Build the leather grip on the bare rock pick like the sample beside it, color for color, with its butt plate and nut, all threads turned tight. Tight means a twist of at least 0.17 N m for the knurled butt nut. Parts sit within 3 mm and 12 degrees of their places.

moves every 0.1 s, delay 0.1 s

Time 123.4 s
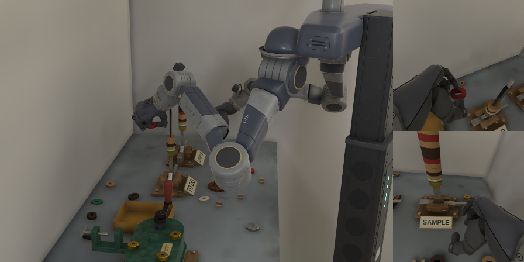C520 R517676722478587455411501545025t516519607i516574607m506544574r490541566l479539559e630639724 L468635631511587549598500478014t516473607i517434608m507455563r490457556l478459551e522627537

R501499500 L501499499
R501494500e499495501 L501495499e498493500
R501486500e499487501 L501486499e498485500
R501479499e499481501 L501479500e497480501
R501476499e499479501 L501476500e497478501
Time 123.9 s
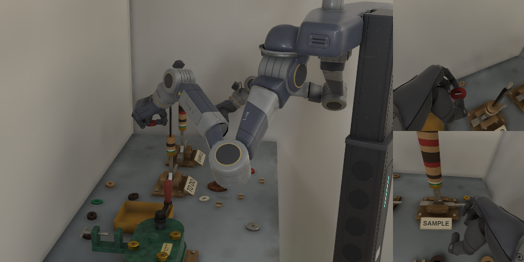C520 R517673722478587455411501545025t516519607i516574607m506544574r490541566l479539559e630636724 L468633631511587549598500478014t516473607i517434608m507455563r490457556l478459551e521624537

R501477500e499479501 L501477500e498479501
R501482500e499480499 L501482500e500481501
R501491499e499486498 L501491500e503488501
hold
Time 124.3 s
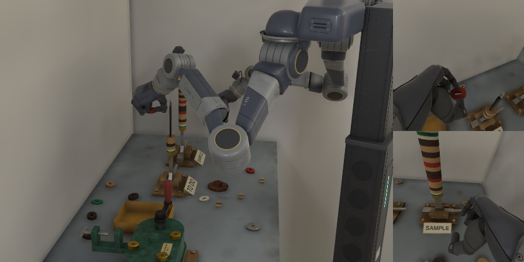C520 R517662722478587455411501545025t516519607i516574607m506544574r490541566l479539559e630626724 L468623631511587549598500478014t516473607i517434608m507455563r490457556l478459551e522614537

Lt500496498i501508496
L501499499
hold
hold
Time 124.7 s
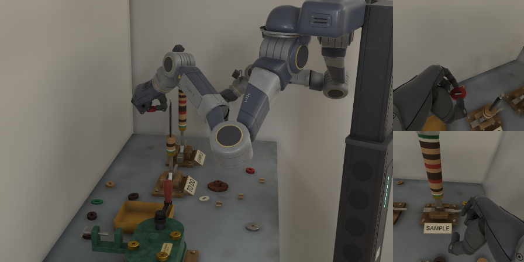C520 R517663722478587455411501545025t516519607i516574607m506544574r490541566l479539559e630626724 L468623631511586549598500478014t516473607i517435608m507455563r490457556l478459551e522614537

L502497502500498500500
L502495505500497500500
L506493509500495500500
L512492511500493500500
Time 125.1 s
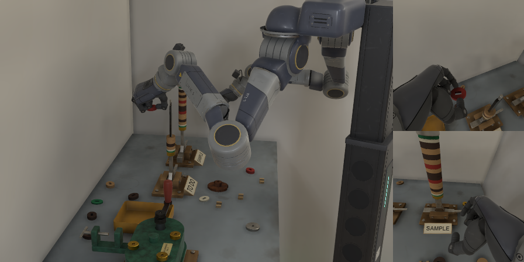C520 R517663722478587455411501545025t516519607i516574607m506544574r490541566l479539559e630626724 L469621632509586549598500481014t517473607i517435608m507455563r490457556l478459551e519613538

L519492513499491500500
L526493514499490500500
L527494513500490500500
L525494511500491500500e481498517
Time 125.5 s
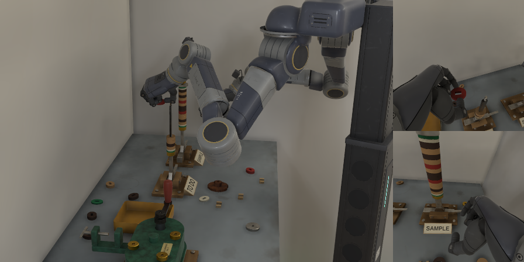C520 R517663722478587455411501545025t516519607i516574607m506544574r490541566l479539559e630626724 L477618638502587549600500495014t517473607i517435608m507455563r490457556l478459551e513614545

L518494509500494500500e482495516
L511495508500496500500e484496514
L505496505
L502498501500499500500
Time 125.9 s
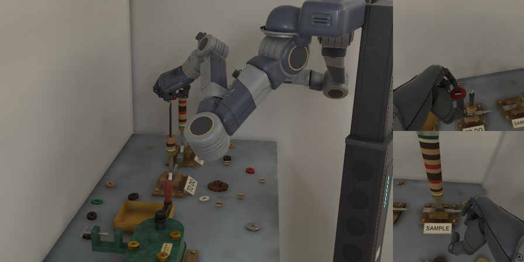C520 R517663722478587455411501545025t516519607i516574607m506544574r490541566l479539559e630626724 L483616642498587550600500504014t517473607i517435608m507455563r490457556l478459551e507613550

L501499499
hold
hold
L500500501
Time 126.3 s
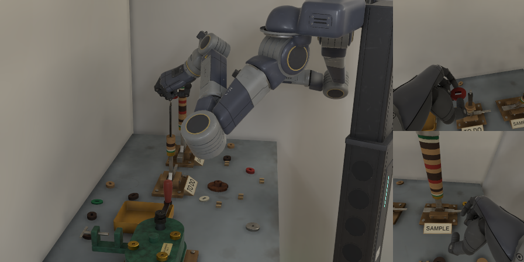C520 R517663722478587455411501545025t516519607i516574607m506544574r490541566l479539559e630626724 L484616642498587550600500505014t517473607i517435608m507455563r490457556l478459551e506612551

L499500504
L499500508
L498500513500499500500
L497501514
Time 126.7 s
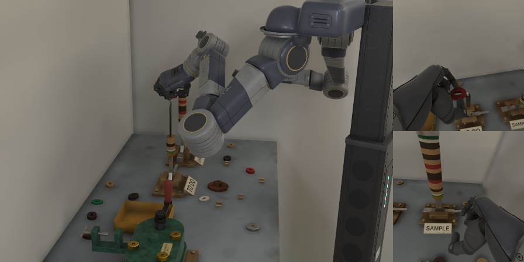C520 R517663722478587455411501545025t516519607i516574607m506544574r490541566l479539559e630626724 L483616646497587550600500505014t517473607i517435608m507455563r490457556l478459551e503612555

L497502514501499500500
L498505510
L500508505
L500510501
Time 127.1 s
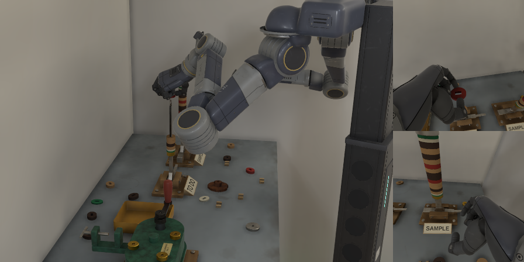C520 R517663722478587455411501545025t516519607i516574607m506544574r490541566l479539559e630626724 L481619651497587550600500506014t517473607i517435608m507455563r490457556l478459551e502613559

L501512500e505503496
L501512499
L501512499
L501515499
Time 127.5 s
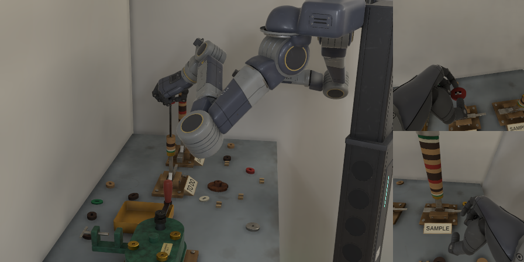C520 R517663722478587455411501545025t516519607i516574607m506544574r490541566l479539559e630626724 L481624651497586550600500506014t517473607i517435608m507455563r490457556l478459551e505615557

L501519499
L501524499
L501530499e516509492
L501533499e516507492
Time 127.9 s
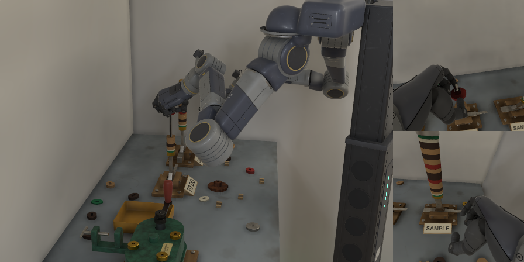C520 R517663722478587455411501545025t516519607i516574607m506544574r490541566l479539559e630626724 L481635651497586550600500506014t517473607i517435608m507455563r490457556l478459551e511620553

L501533499e516508493
L501529499
L501524499
L501516499
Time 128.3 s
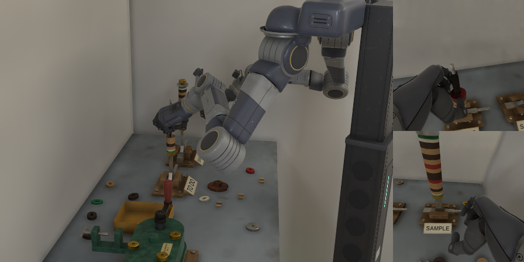C520 R517663722478587455411501545025t516519607i516574607m506544574r490541566l479539559e630626724 L481647651497586550600500506014t517473607i517435608m507455563r490457556l478459551e517622551

L501509500
hold
hold
hold
hold
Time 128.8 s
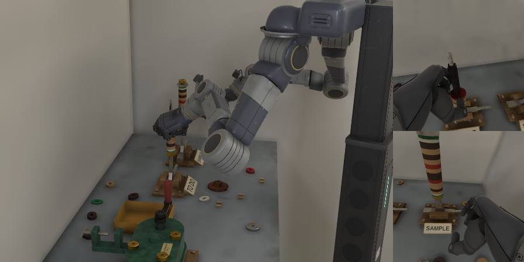C520 R517663722478587455411501545025t516519607i516574607m506544574r490541566l479539559e630626724 L481650651497586550600500506014t517473607i517435608m507455563r490457556l478459551e519624550

Lt500497499i501505498
Lt500499500i500501500
Lt500501500i500499500
L500500499t500503500i500498500
Lt500505501i500497500
Lt499506500i499494500m500500501r500500501l500500501
Li499493499m500501505r500501502l500500503
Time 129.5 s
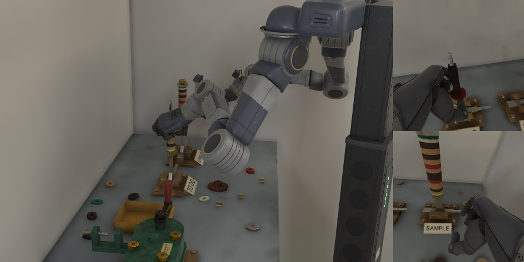C520 R517663722478587455411501545025t516519607i516574607m506544574r490541566l479539559e630626724 L481651651497586550600500506020t517477608i517432608m507455563r490457556l478459551e519624550

Lt500502499m500500506r500502506l500501503
Lm500500506r500501504l501502505
Lm500500505l500501503
R502500500 L501499499m500501504r500500502l500500503
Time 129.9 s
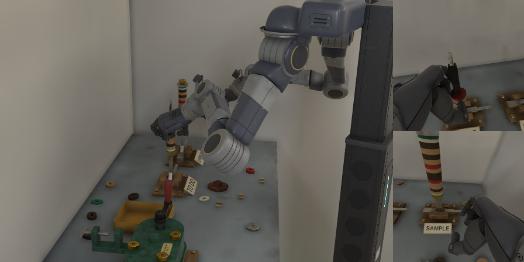C520 R517663722478587455411501545025t516519607i516574607m506544574r490541566l479539559e630626724 L481651651497586550600500506026t516481607i516425607m507455570r490459561l478460556e519624550

R505503502500498500500 L501497498m500501503l500500502
R509507502500495500500 L501495495r500500502
R514515499500491500500 L500493491m500500501r500500502l501500501
R517523492500488500500 L498493485500501500500r500500502l501500501
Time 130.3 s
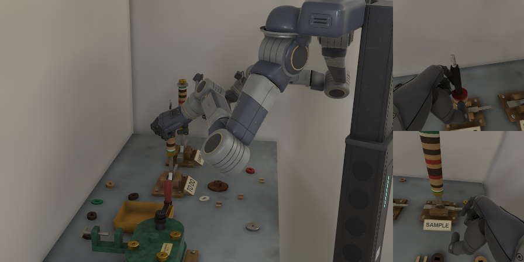C520 R521666722482587453407501538025t516519607i516574607m506544574r490541566l479539559e632625724 L481649649497586550600500506025t516481607i516425607m507456574r490459564l478460558e519623548

R519531483500486501500 L494497477500502500500r500500502e506484476
R519535478500485501500 L488505470500504500500l500501501
R516535479500487500500 L481515465500506500500r500501501
R513531485501490500500 L476523462500507500500
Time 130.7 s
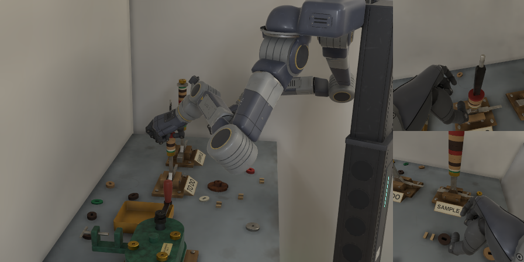C520 R529681714491586450402500518025t516519607i516574607m506544574r490541566l479539559e634629718 L476651637500587550600500500025t516481607i516425607m507456574r490459566l479461559e524614536

R510522492501493500500e499503497 L473527462500507500500e507469473
R506513497500496500500e499500500 L472527465500506500500e497468481
R503506500 L473524470500506500500
L477520476500505500500
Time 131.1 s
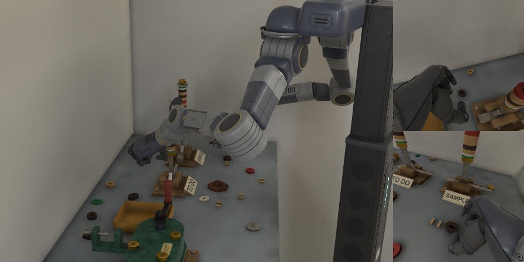C520 R531688712494587450401500511025t516519607i516574607m506544574r490541566l479539559e634630717 L464663622505587550600499490025t516481607i516425607m507456574r490460566l478461560e524601526

L484513484500503501500
L491506492
L497502497
hold
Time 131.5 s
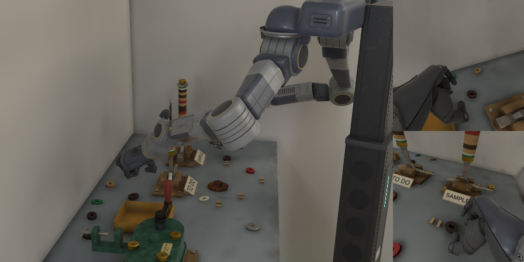C520 R531688712494587450401500511025t516519607i516574607m506544574r490541566l479539559e634630717 L458667617506587550599500488025t516481607i516425607m507456574r490460566l478461560e522596526

hold
hold
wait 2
R502500500 L501499501500501500500
hold
